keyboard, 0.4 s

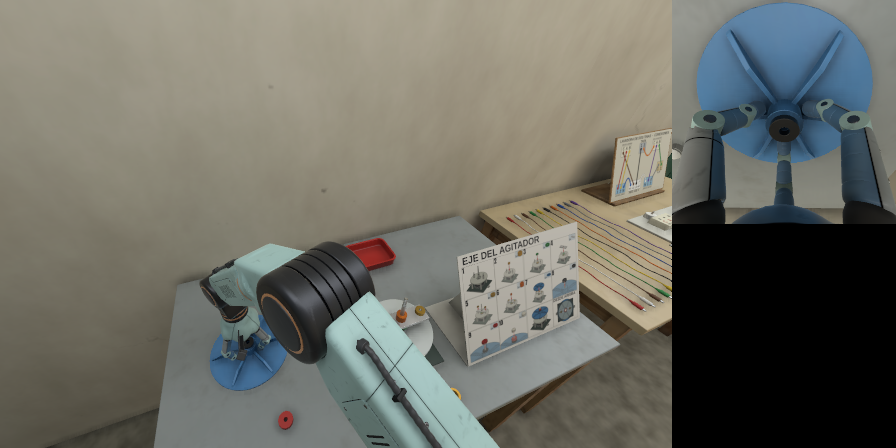R -238 698 368, 0 100 1, -99 0 17, 49, tips 0 -32 146, 28 16 147, -28 16 146. Base. Camera 721, 0 61 79, 100 0 0

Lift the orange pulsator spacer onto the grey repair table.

> d3 r53 e1
